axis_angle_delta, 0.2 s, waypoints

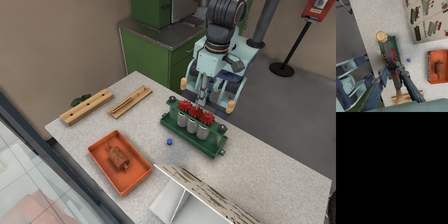R 402 120 240, 1 1 -100, 100 -2 1, 28. Base. Camera 857 280 671, -55 -38 -75, -60 80 2

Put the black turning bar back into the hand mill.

position: -0.1 -2.1 -0.9; rotation: -0.84 -0.04 -0.54 0.7; gripper: 0.0
base: -0.1 0.0 0.0
